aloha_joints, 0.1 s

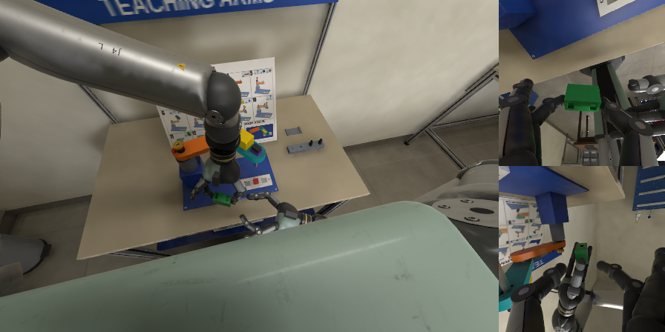R joints 38 67 -126 136 45 16 -69, 270 -48 982, 50 87 0, -87 50 0, 46, tips 0 -33 145, 23 102 129, 0 31 146, -23 101 131. L joints 113 5 -111 118 -67 31 -96, 312 20 1004, -28 18 -94, -44 -90 -4, 46, tips 0 33 144, 23 -80 145, 0 -30 146, -23 -80 144. Torso joints 777. Base. Camera 119 -17 1488, 49 -11 -86, -22 -98 0
[1.980, 0.080, -1.942, 2.051, -1.161, 0.544, -1.677, 0.36, 0.000, 0.033, 0.144, 0.023, -0.080, 0.145, 0.000, -0.030, 0.146, -0.023, -0.080, 0.144, 0.659, 1.162, -2.202, 2.367, 0.793, 0.283, -1.210, 0.37, 0.000, -0.033, 0.145, 0.023, 0.102, 0.129, 0.000, 0.031, 0.146, -0.023, 0.101, 0.131, 0.777, 0.000, 0.000, 0.000]

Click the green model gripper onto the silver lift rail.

[1.968, 0.042, -1.930, 2.028, -1.150, 0.556, -1.711, 0.25, 0.000, 0.011, 0.138, 0.023, -0.079, 0.145, 0.000, 0.003, 0.134, -0.023, -0.080, 0.145, 0.660, 1.163, -2.202, 2.368, 0.792, 0.282, -1.209, 0.37, 0.000, -0.033, 0.145, 0.023, 0.103, 0.130, 0.000, 0.030, 0.147, -0.023, 0.103, 0.128, 0.778, 0.000, 0.000, 0.000]
